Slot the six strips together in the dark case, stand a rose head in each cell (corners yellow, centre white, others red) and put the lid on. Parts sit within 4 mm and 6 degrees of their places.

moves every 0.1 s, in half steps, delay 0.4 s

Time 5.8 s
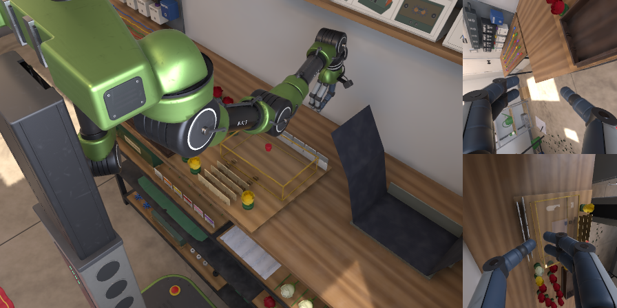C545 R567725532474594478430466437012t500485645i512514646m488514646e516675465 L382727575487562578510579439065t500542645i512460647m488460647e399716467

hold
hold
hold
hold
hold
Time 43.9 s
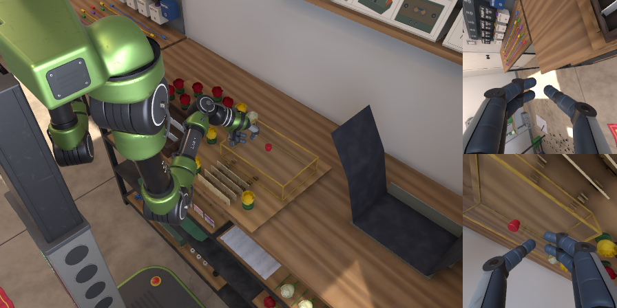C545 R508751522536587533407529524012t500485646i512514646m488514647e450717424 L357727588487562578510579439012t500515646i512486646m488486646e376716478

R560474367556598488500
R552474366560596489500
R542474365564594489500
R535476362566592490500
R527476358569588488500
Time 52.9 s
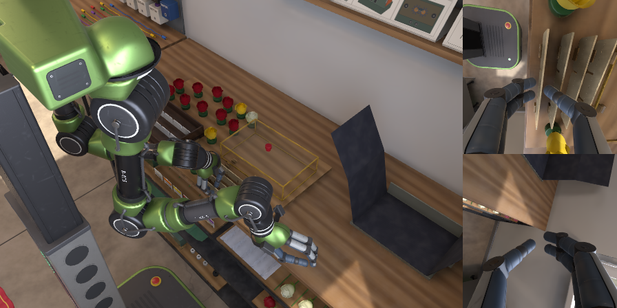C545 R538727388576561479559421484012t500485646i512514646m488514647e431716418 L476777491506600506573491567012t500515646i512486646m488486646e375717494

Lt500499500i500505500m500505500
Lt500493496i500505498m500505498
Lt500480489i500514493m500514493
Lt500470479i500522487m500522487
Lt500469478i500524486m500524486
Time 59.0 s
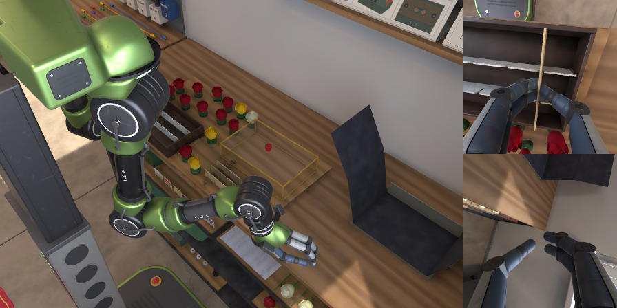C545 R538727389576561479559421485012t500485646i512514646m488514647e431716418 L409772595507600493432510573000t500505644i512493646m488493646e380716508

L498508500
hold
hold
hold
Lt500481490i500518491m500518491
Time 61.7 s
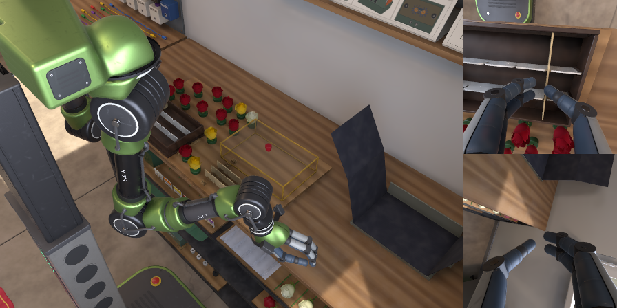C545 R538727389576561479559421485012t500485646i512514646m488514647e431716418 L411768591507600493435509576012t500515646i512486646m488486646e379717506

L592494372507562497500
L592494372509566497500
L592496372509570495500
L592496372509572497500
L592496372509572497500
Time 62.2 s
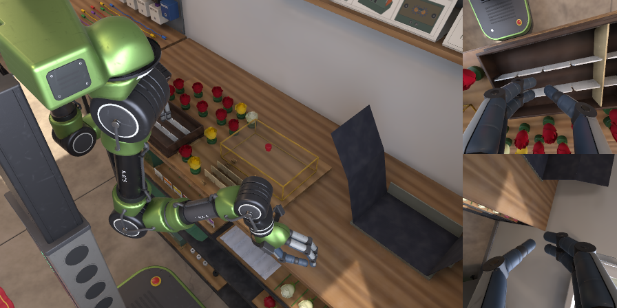C545 R538727388576561479559421484012t500485646i512514646m488514647e431716418 L429763568506600497463505593012t500515646i512486646m488486646e372717494

L594496372509572497500
L594496371508570499500
L594496371508568499500
L594496371508564501500
L594496372506560501500
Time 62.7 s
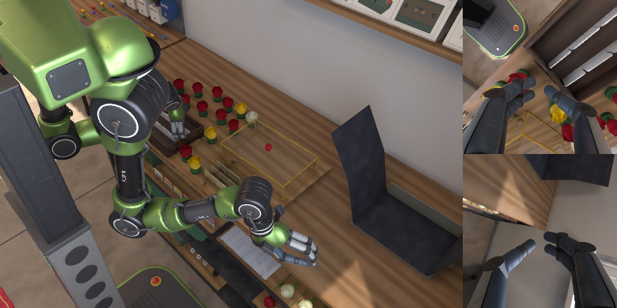C545 R538727388576561479559421485012t500485646i512514646m488514647e431716418 L448762541506600501513498599012t500515646i512486646m488486646e364717490

L592502374506556501500
L588512382504548501500
L574530398504536501500
L556544421502524500500
L534550450500514500500
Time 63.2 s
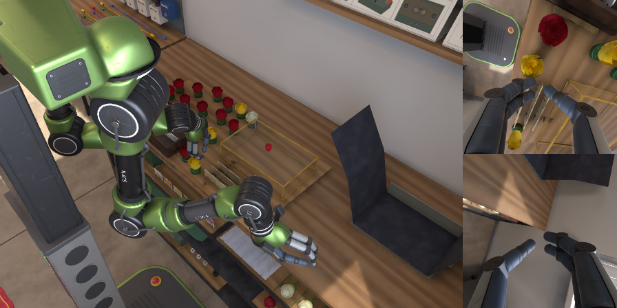C545 R538727388576561479559421485012t500485646i512514646m488514647e431716418 L468761514506600505556492582012t500515646i512486646m488486646e368717494

L518544474
hold
L500512498
hold
hold
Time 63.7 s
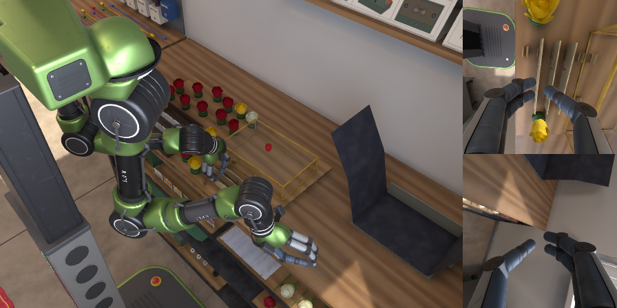C545 R538727388576561479559421484012t500485646i512514646m488514647e431716418 L481768496506600507573491568012t500515646i512486646m488486646e379717494

hold
L498508500
L498518502500500498500
L498528502
L496532501
L498528500
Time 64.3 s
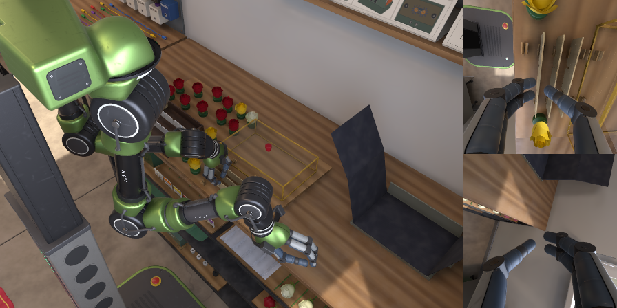C545 R538727388576561479559421484012t500485646i512514646m488514647e431716418 L481771496506600506573491567012t500515646i512486646m488486646e379717494

L498520500
L498510498
hold
hold
hold
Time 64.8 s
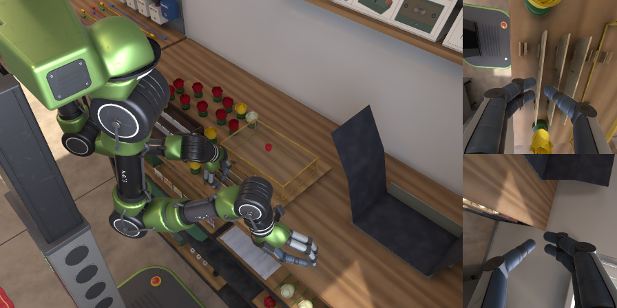C545 R538727388576561479559421484012t500485646i512514646m488514647e431716418 L481776496507600506573491567012t500515646i512486646m488486646e379717494

Lt500495500i500504500m500504500
Lm500505500
Lt500494500i500504500
Lt500494500i500505500m500505500
Lt500495500m500505500
Lt500498500i500505500m500505500
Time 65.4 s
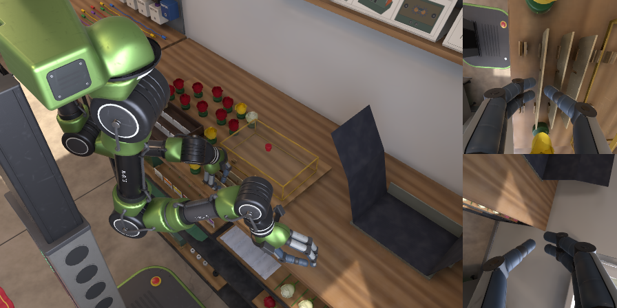C545 R538727388576561479559421484012t500485646i512514646m488514647e431716418 L481778496507600506573491567011t500514646i512486646m488486646e379717494

Lt500493497i500504498m500505498
Lt500480489i500514493m500514493
Lt500470479i500522487m500522486
Lt500469477i500524486m500525485
Lt500470478i500524486
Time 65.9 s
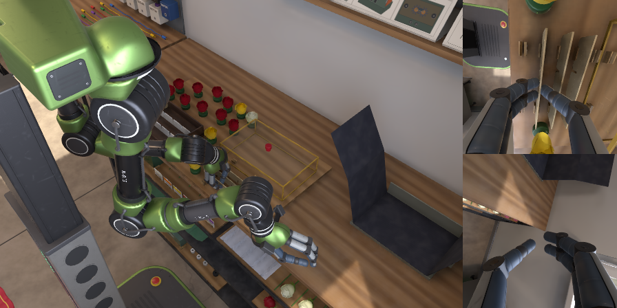C545 R538727388576561479559421484012t500485646i512514646m488514647e431716418 L481777496507600506573491567000t500508647i512491647m488492647e379717494

Lt500471480i500525486m500526486
hold
L500494502
L500488502
L498478500
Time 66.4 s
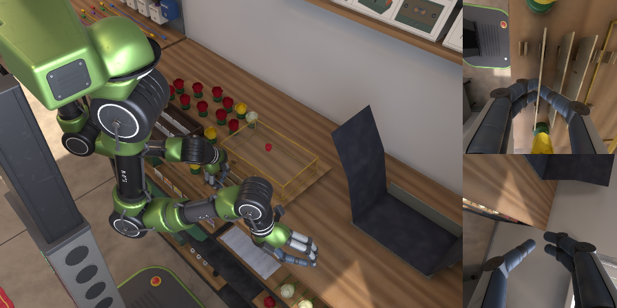C545 R538727388576561479559421484012t500485646i512514646m488514647e431716418 L481778496507600506573491567000t500505644i512492646m488492646e379717494

L498468500
L498448500
L495432503
L487416516500496500500
L473414534498490500500
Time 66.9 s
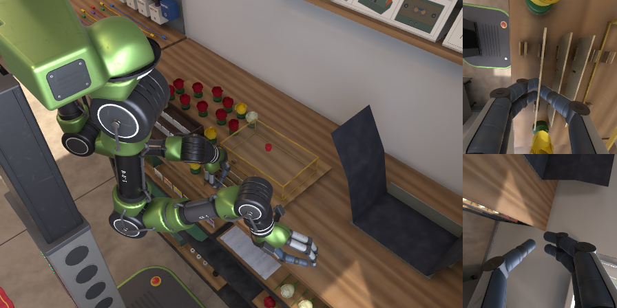C545 R538727388576561479559421484012t500485646i512514646m488514647e431716418 L481776496507600506573491567000t500505644i512492646m488492646e379717494

L452428564496478499500
L432450591494466499500
L417476611494452499500
L409492620492442499500
L406502626492434499500
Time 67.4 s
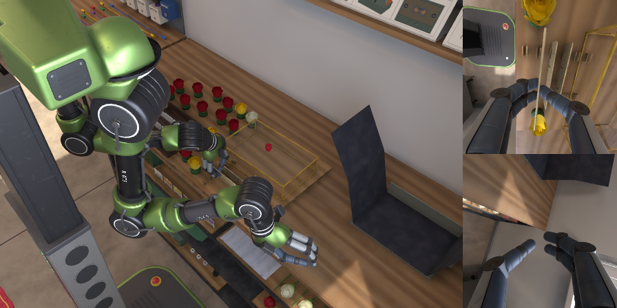C545 R538727388576561479559421484012t500485646i512514646m488514647e431716418 L480762498507600506572491569000t500505644i512492646m488492646e378717494

L406506626490428499500
L406506626490424500500
L406506626490420500500
L406506628491420503500
L406508628491420503500t500472482m500526485
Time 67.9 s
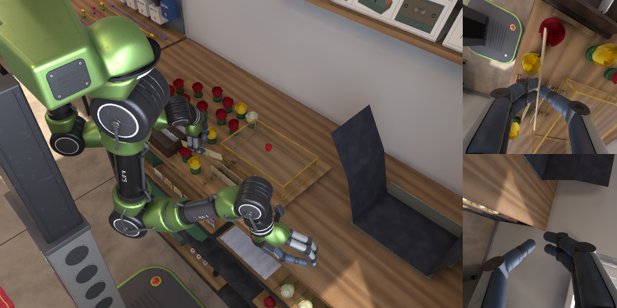C545 R538727389576561479559421485012t500485646i512514646m488514647e431716418 L464756520507600502545495589000t500505644i512492646m488492646e368717494

L406508628491422503500
L406508628491424503500
L406508628491428505500
L406508626493436505500
L414514619493446505500
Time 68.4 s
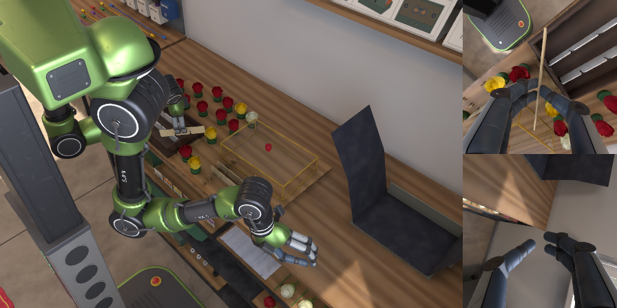C545 R538727388576561479559421484012t500485646i512514646m488514647e431716418 L445757547507600498490503599000t500505644i512492646m488492646e367717492

L422520606495458505500
L442526578497470504500
L460528551500482502500
L480520525
hold
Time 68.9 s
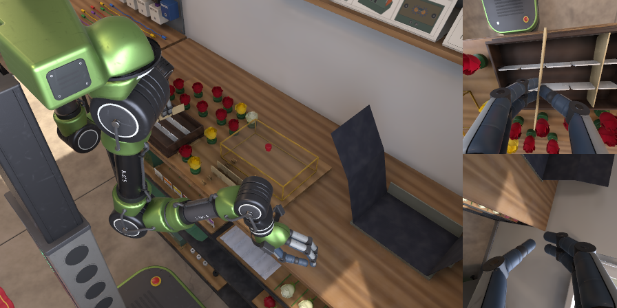C545 R538727389576561479559421485012t500485646i512514646m488514647e431716418 L426759573507600494444509582000t500505644i512492646m488492646e376717498

hold
hold
hold
L498502500500498502500i500526485m500527484
L496506501
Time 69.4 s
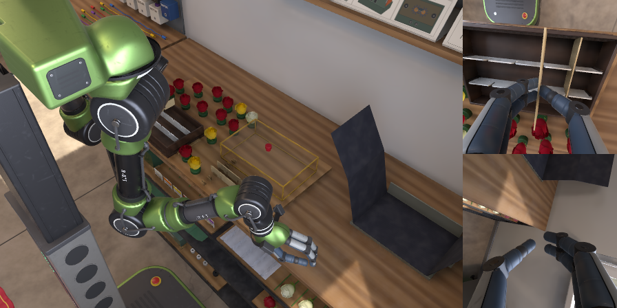C545 R538727389576561479559421485012t500485646i512514646m488514647e431716418 L418764584507600493433510574000t500505644i512492646m488492646e379717503

L496510501
L498512500
L498512498
L500512498500500498500
L498514498
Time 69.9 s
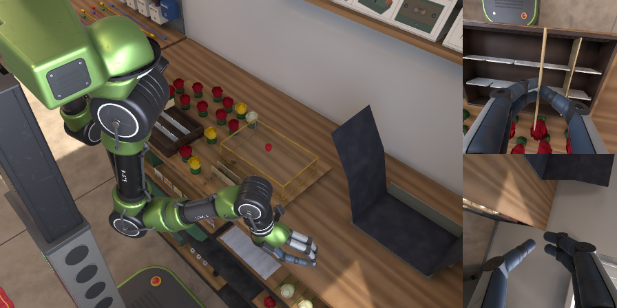C545 R538727389576561479559421485012t500485646i512514646m488514647e431716418 L418765585506600493432509573000t500505644i512493646m488492646e379717504

L498514500
L498514498
L498514498
L498514498
L498514500
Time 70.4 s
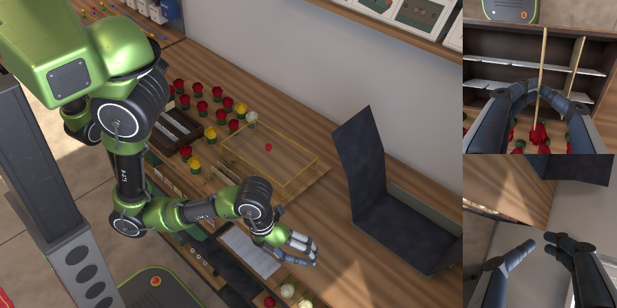C545 R538727389576561479559421485012t500485646i512514646m488514647e431716418 L418768585506600493432509573000t500505644i512493646m488492646e379717503

L498514500
L498514500
L500512498
L500512498
L498514500
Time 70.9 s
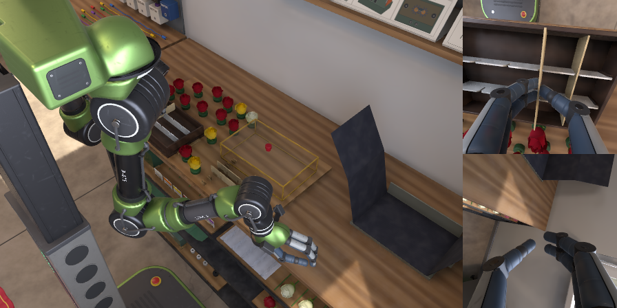C545 R538727389576561479559421485012t500485646i512514646m488514647e431716418 L418771585506600493432509573000t500505644i512493646m488492646e379717503

L498514500
L498514500
L498512500t500473483
hold
hold
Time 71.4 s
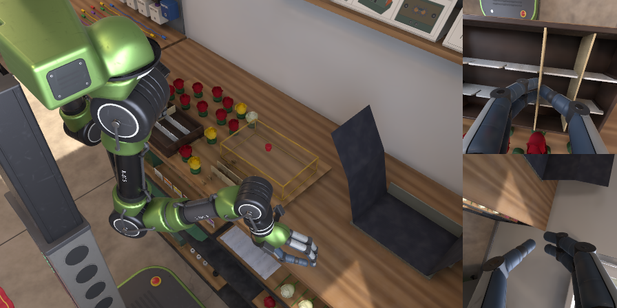C545 R538727389576561479559421485012t500485646i512514646m488514647e431716418 L418774585506600493432509573000t500505644i512492646m488492646e379717503

hold
hold
L498500500
hold
hold
hold
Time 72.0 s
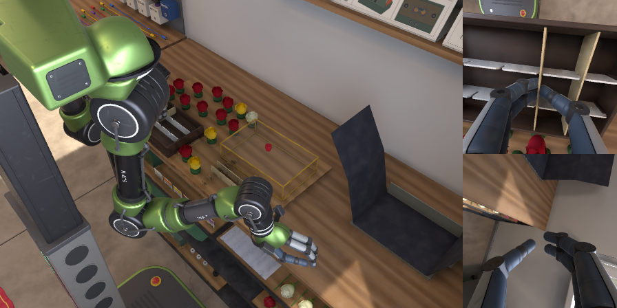C545 R538727388576561479559421484012t500485646i512514646m488514647e431716418 L418775585507600493432509573000t500505644i512493646m488492646e379717503

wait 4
Lt500481490i500519490m500520490
Lt500494498i500506498m500506498
L498502500t500501500i500499500m500499500
Lt500502500i500498500m500498500
Lt500503499i500497499m500497499
Lt500505500i500496500m500496500
Lt500507500i500495500m500495500
Lt500505501i500497501m500497501
Lm500499500
hold
Lt500501500
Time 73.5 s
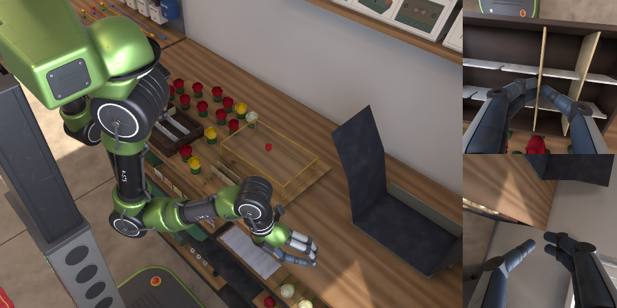C545 R538727389576561479559421485012t500485646i512514646m488514647e431716418 L418776585506600493432509573004t500509644i512489646m488488646e379717503

L498498498
L498494498
L501476494
L508456485500504500500
L527440466502512500500
L547438440502522498500
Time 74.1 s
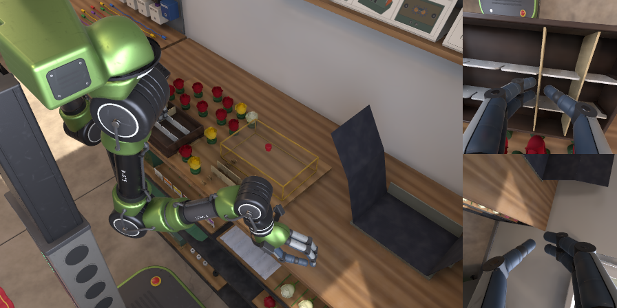C545 R538727389576561479559421485012t500485646i512514646m488514647e431716418 L418776585507600493432509573012t500515645i512485647m488486646e379717503

L570450413504534499500
L585466393507546497500
L594482383509558497500
L597490379509566495500
L597494379509572497500
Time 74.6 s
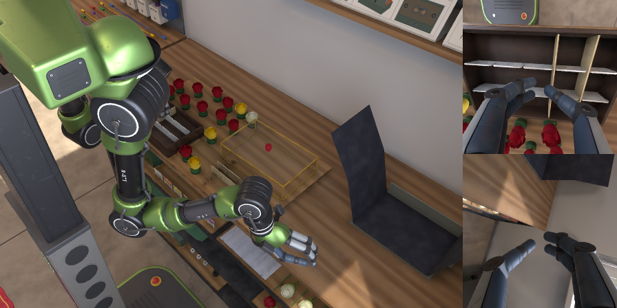C545 R538727389576561479559421485012t500485646i512514646m488514647e431716418 L423766579506600494438508578012t500515645i512485647m488486646e378717501

L597494379509576497500
L597494381510580498500
L597494381510580498500
L597494379510580498500
L599494377508578499500
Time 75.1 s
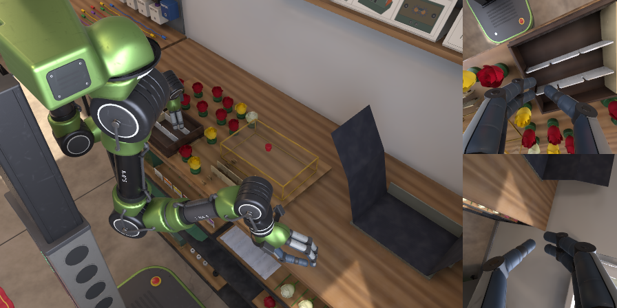C545 R538727388576561479559421484012t500485646i512514646m488514647e431716418 L443763554505600498478503597012t500515645i512485647m488486646e371717493

L599494377508576499500
L601496380508572501500
L599502379508564501500
L594510385506556501500
L580528401504544501500
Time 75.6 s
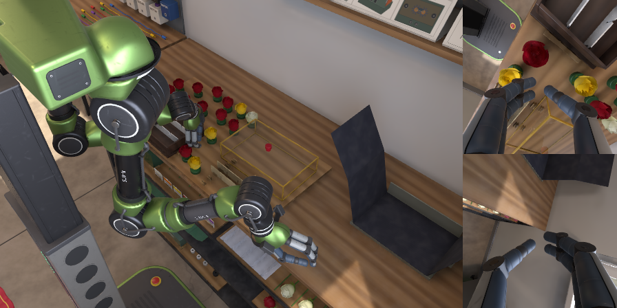C545 R538727388576561479559421485012t500485646i512514646m488514647e431716418 L463761529505600503534495594012t500515645i512485647m488486646e370717494

L562542424502530500500
L538548451500518500500
L520544475
L505528491
hold
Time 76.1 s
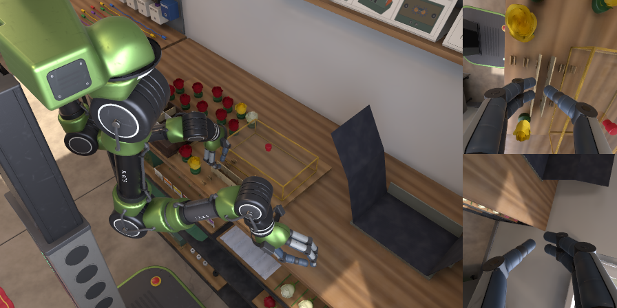C545 R538727388576561479559421484012t500485646i512514646m488514647e431716418 L483764505506600507570491571012t500515645i512485647m488486646e380717494

L498502500500500498500
hold
L498500500
hold
L498504500
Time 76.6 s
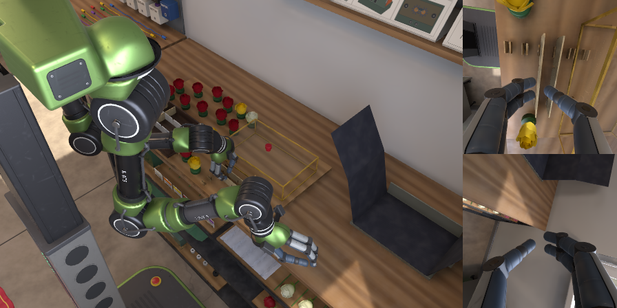C545 R538727388576561479559421484012t500485646i512514646m488514647e431716418 L487771501506600506573491567012t500515645i512485647m488486646e384717494

L498512500
L498524500500500498500
L498532500
L498532500
L498524500
hold
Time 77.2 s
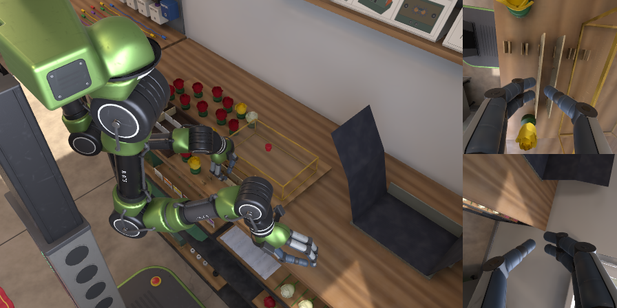C545 R538727388576561479559421484012t500485646i512514646m488514647e431716418 L487772501506600506573491567012t500515645i512485647m488486646e384717494

L498504500
hold
hold
Li500502500
Lt500496500i500506500m500505500
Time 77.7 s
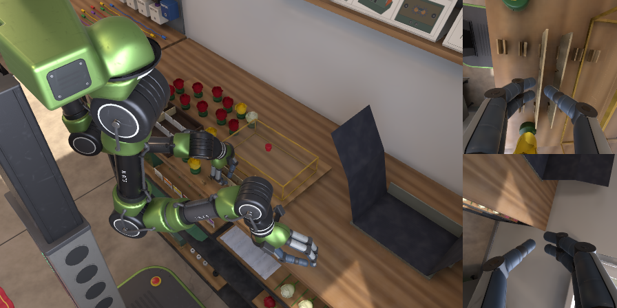C545 R538727388576561479559421484012t500485646i512514646m488514647e431716418 L487777501507600506573490567012t500515645i512485647m488486646e384717494

hold
Lt500496500i500506499m500505500
Lt500496500i500506499m500505500
Lt500496500i500505500m500505500
Lt500499500i500501500m500502500
Lt500488493i500510495m500509495
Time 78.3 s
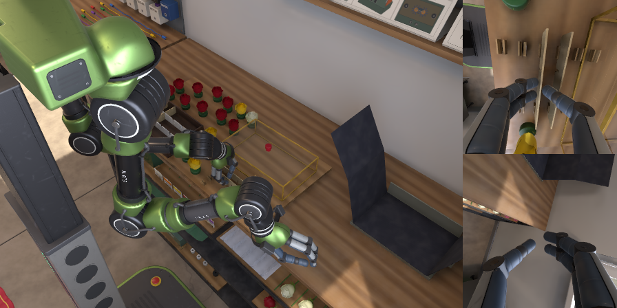C545 R538727388576561479559421484012t500485646i512514646m488514647e431716418 L487777501507600507573490567005t500512645i512490647m488490647e384717494

Lt500476485i500519489m500518490
L498500500t500470479i500525485m500524486
Lt500472481
Lt500473482
hold
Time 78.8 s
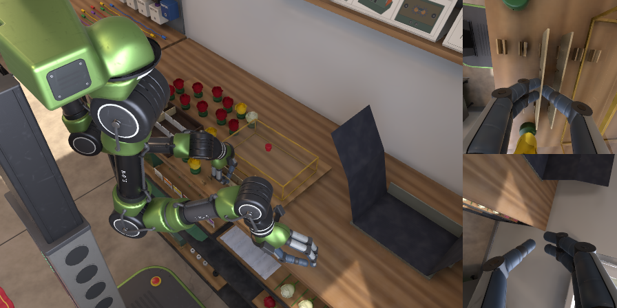C545 R538727388576561479559421484012t500485646i512514646m488514647e431716418 L487777501507600507573490567000t500508644i512494646m488494646e384717494

L500494500
L500490500
L500482500
L498474502
L498456502
L497438504
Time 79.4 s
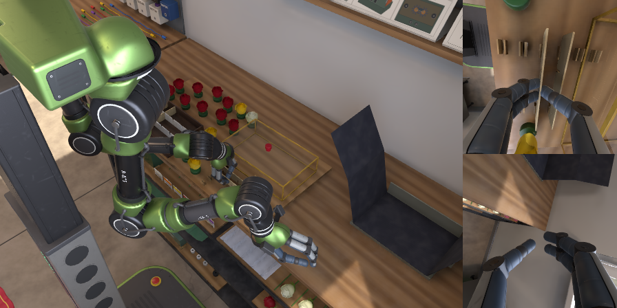C545 R538727388576561479559421484012t500485646i512514646m488514647e431716418 L487778501507600506573491567000t500507643i512494646m488494646e384717494

L488424512498496500500
L471416530498488500500
L447426559496474499500t500474484i500525485m500524486
L424448586494460499500
L412470604492444499500
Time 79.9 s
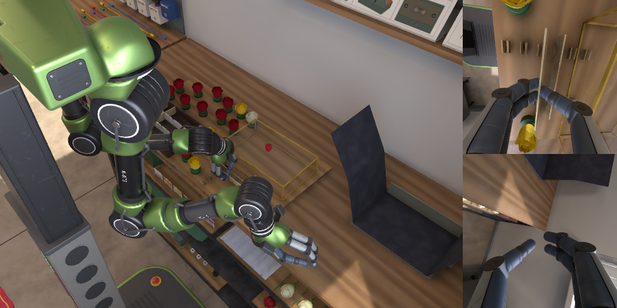C545 R538727388576561479559421484012t500485646i512514646m488514647e431716418 L487771501507600507573490567000t500507643i512494646m488494646e384717494

L402488615490432499500
L402496617490422499500
L402500615488416498500
L404502613490414500500
L407502611490414500500
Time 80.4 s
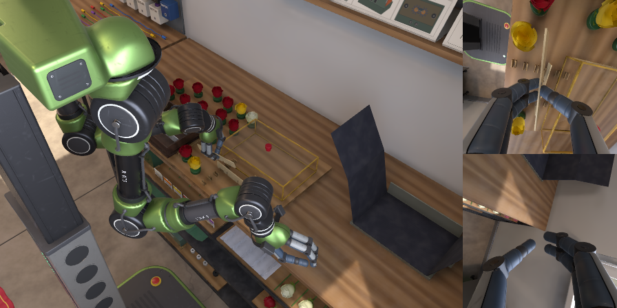C545 R538727388576561479559421484012t500485646i512514646m488514647e431716418 L476758514507600504558493581000t500507643i512494646m488494646e377717495

L406502613490414502500
L404502615490414502500
L404504617489418504500t500475485i500526484
L401504619489422504500
L406510613491432505500
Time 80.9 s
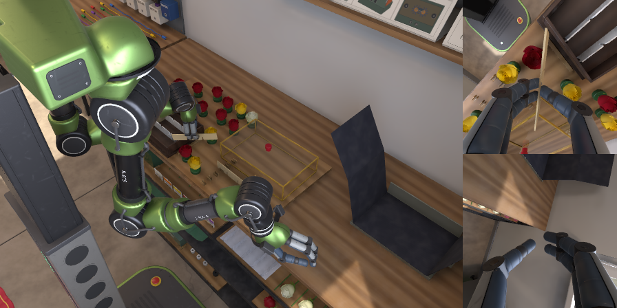C545 R538727388576561479559421484012t500485646i512514646m488514647e431716418 L457757538507600499503501600000t500507643i512494646m488494646e371717494

L412518604493444505500
L431528581495460505500
L454534554497476504500
L476530527
L488518510
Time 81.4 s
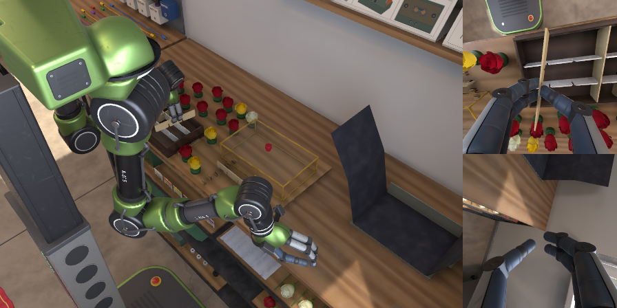C545 R538727389576561479559421485012t500485646i512514646m488514647e431716418 L437758562508600494448509585000t500507643i512494646m488494646e376717497

hold
hold
L500500500502500500500
hold
hold
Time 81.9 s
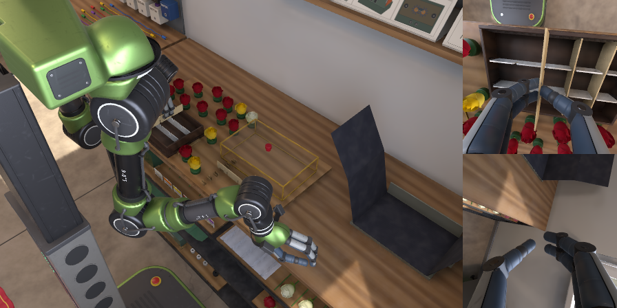C545 R538727389576561479559421485012t500485646i512514646m488514647e431716418 L428764574507600493433510574000t500507643i512494646m488494646e379717501

L498500500498500500500
L498502500493498493500
L498506502487498490500
L498508500489498490500
L498510500
L498512500t500476486i500527483
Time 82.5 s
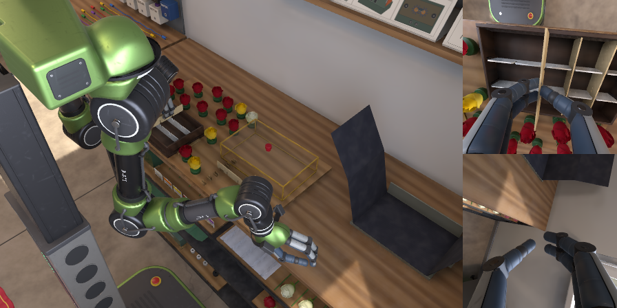C545 R538727389576561479559421485012t500485646i512514646m488514647e431716418 L428764574507600494433509574000t500507643i512494646m488494646e379717501

L498514498
L498514498
L498514498
L498514500
L498514500
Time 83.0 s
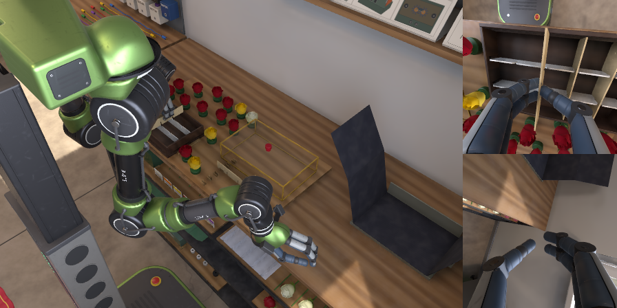C545 R538727389576561479559421485012t500485646i512514646m488514647e431716418 L428766574511599488433517572000t500507643i512494646m488494646e379717502

L498514500
L498514498
L498514498
L498514498
L498512500
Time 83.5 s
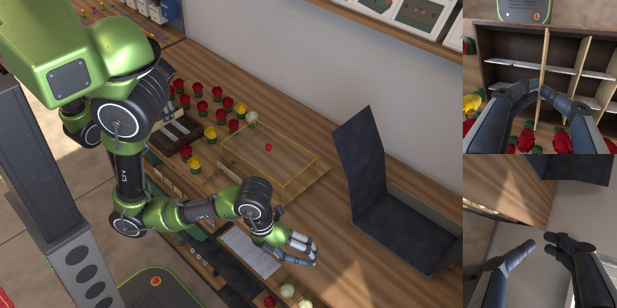C545 R538727389576561479559421485012t500485646i512514646m488514647e431716418 L428769574511599488433517572000t500507643i512494646m488494646e379717501

L498512500
L498514500
L498514500
L498514500
hold
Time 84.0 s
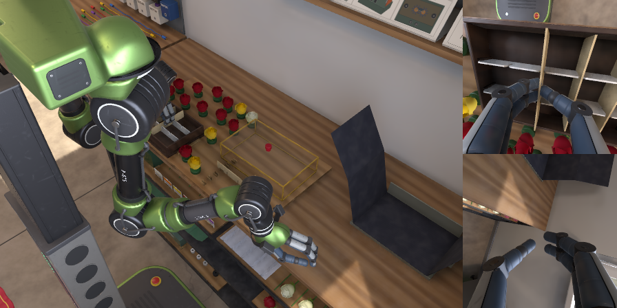C545 R538727389576561479559421485012t500485646i512514646m488514647e431716418 L428773574511599488433517572000t500507643i512494646m488494646e379717501

hold
L498502500
hold
Lt500476487i500527482m500525485
hold
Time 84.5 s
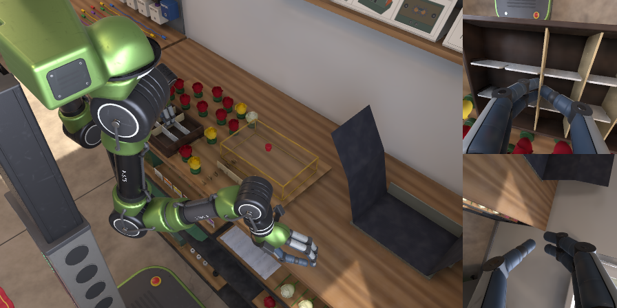C545 R538727389576561479559421485012t500485646i512514646m488514647e431716418 L428775574511599488433517572000t500507643i512494646m488494646e379717501

L498500500
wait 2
L498500500
Lt500483491i500520488m500518490
Lt500495498i500506497m500506498
L498502500t500501500i500499500m500499500
Lt500502500i500498500m500498500
Lt500503500i500497500m500497500
Lt500503500
Lt500503500i500498500m500498500
Li500497500m500497500
Lt500502501i500496500m500497500
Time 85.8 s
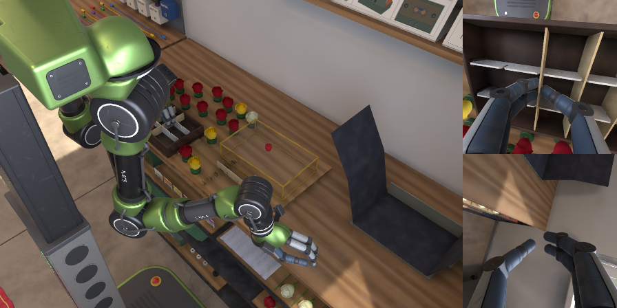C545 R538727389576561479559421485012t500485646i512514646m488514647e431716418 L428776574511599488433517572001t500509644i512492646m488491646e379717501

Lt500502501m500497500
Lt500502501
Lt500502501
L498492498
L501474496
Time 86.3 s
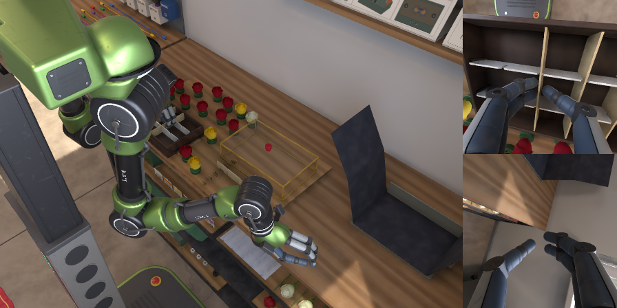C545 R538727389576561479559421485012t500485646i512514646m488514647e431716418 L428776574511599488433517572008t500513644i512487646m488488646e379717501

L508452489500504498500
L525438471502512498500
L546436448507522497500
L570450422511540496500
L590470400515554494500
L599488389517568492500
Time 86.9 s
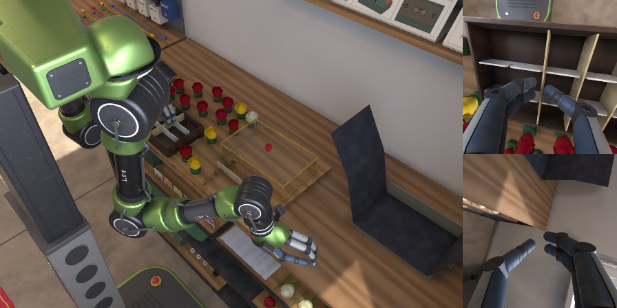C545 R538727389576561479559421485012t500485646i512514646m488514647e431716418 L429771573512599488434517573012t500515645i512486646m488486646e378717501

L599498389519574493500
L597502393521578493500
L594504397521580495500
L592504398523580497500
L592506398522580499500
